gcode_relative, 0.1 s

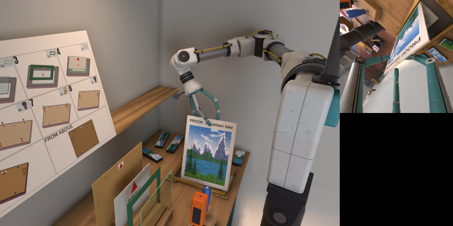R 376 -306 292, -62 2 -79, 20 -96 -18, 42, tips 0 -27 199, 24 13 199, -24 14 199. Base. Camera -25 639 775, 50 -77 -40, -83 -56 3

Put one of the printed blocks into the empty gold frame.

G91 G1 X-0.8 Y3.2 Z-2.5 A0.0 B0.0 C0.0 S41.8
